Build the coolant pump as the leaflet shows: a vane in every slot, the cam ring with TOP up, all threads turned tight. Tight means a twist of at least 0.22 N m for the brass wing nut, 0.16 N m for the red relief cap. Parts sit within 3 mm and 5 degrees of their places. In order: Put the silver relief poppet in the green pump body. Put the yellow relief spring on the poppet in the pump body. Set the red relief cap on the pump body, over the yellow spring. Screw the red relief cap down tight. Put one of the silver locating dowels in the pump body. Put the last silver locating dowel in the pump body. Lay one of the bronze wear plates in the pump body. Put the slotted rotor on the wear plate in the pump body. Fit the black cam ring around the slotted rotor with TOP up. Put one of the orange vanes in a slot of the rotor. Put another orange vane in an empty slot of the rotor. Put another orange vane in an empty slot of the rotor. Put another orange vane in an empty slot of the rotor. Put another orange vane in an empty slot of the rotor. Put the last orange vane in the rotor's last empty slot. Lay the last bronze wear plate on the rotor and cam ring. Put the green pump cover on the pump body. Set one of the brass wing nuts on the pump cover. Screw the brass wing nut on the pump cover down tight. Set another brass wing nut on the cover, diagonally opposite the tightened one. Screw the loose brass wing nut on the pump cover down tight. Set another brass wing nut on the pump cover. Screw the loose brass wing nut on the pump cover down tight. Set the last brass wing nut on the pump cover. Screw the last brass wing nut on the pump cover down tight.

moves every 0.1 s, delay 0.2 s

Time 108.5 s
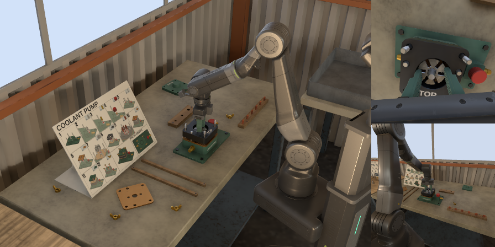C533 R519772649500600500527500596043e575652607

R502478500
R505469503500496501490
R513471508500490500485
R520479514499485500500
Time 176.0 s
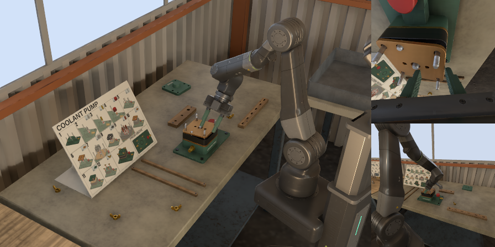C533 R525767642458582462584520450046e586650615

R495503504508501508500
R495501504504501504500
hold
hold
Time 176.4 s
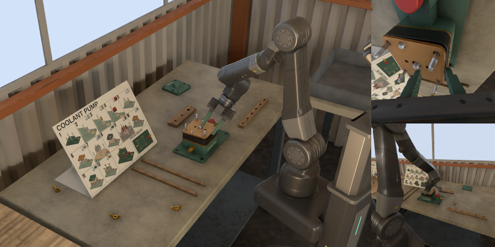C533 R525768642448580471580536452046e590648612

R500500500501500502510
R504497498501500502506
R504486499501501501500
R502475504501503500500
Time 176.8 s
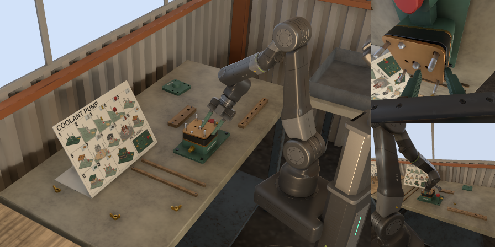C533 R526768642446579472580537452044e591648611

R496471519499508499500
R491473535498514498505
R488480546497518497500
R487487550497518497500
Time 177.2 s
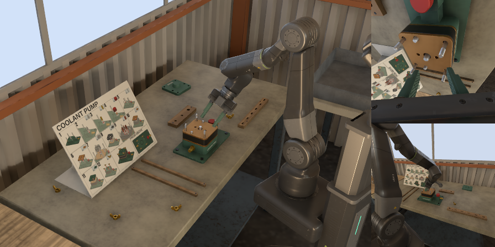C533 R525758647445580476576536446052e596646607

R486492552497518498500
R487495553497518498500
R487498552497519498500
R487500552497519498500
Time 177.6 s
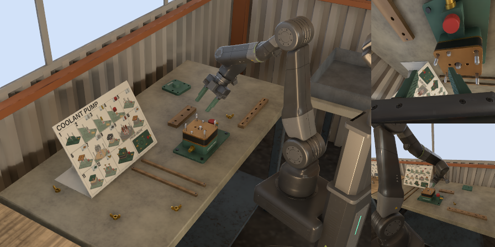C533 R519753669443581487560530426058e593648612

R487501552497518499500
R487502552497518499500
R487503552496518499500
R487504551496518500500
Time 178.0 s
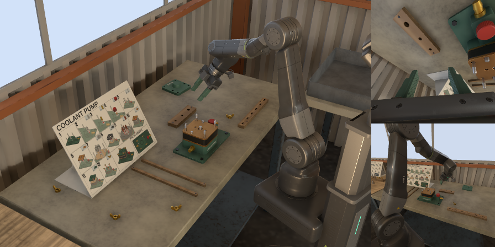C533 R513753692444583498538524411058e586652623

R488506551497518500500
R488506551497519500500
R487507551497519500500
R487509551497518501500
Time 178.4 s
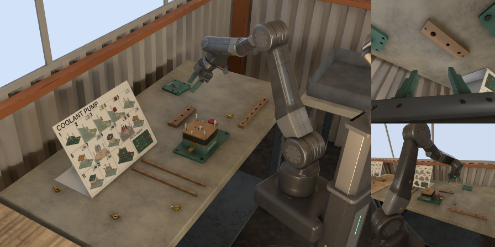C533 R507756714445583507514517402058e578660635

R488511550497518501500
R488512550496518501500
R488512549496518501500
R488514549497518502500
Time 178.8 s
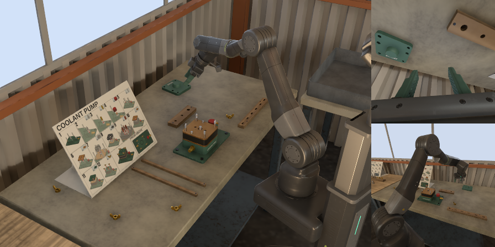C533 R502760736448584517487512402058e571670648

R488516548498518502500
R488519547497518502500
R489523545497518502500
R490525542498518503500
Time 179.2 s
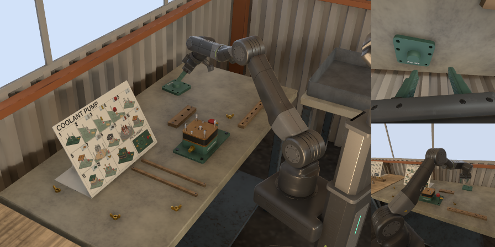C533 R496766757452584525461506408058e563686660

R492524531499514502500
R495519519499510502500
R497510508
hold
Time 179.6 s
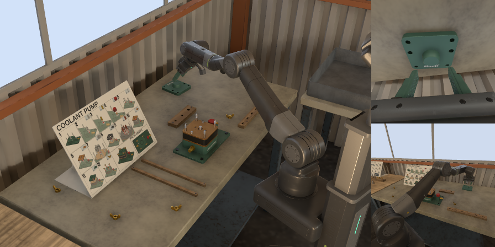C533 R492777773456584532441500419058e557706671

R500499499501501500500
hold
R500499499500500500500
hold
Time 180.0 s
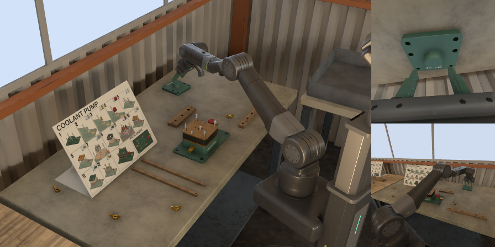C533 R492779775457584534438500421058e556709672

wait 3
R500499498
hold
R500498498
hold
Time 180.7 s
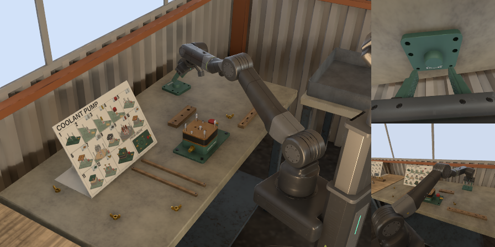C533 R492779775457584533438500421058e556709672

hold
hold
R498506500
R496513502
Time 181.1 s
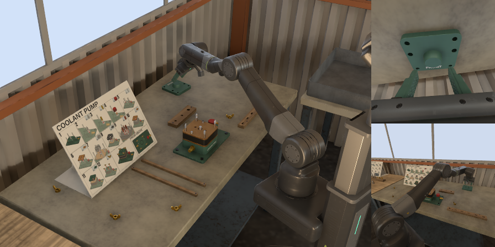C533 R492778774457584533438500421058e556709672

R496516502
R497514502
R497512501
R498511500
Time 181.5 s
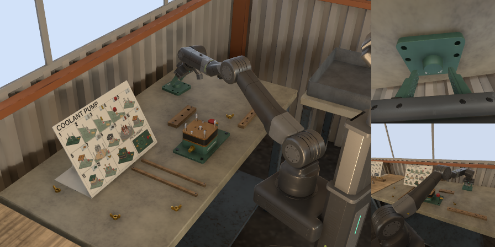C533 R490784775457584533438500421058e554713673

R499506500
hold
hold
R500499499500500500460
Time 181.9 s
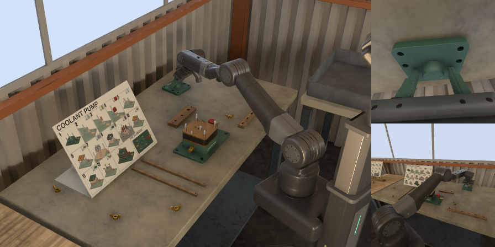C533 R489788776457584533438500421058e553717674

R500499499500500500460
R500499499500500500460
hold
hold
R501499498500500500490
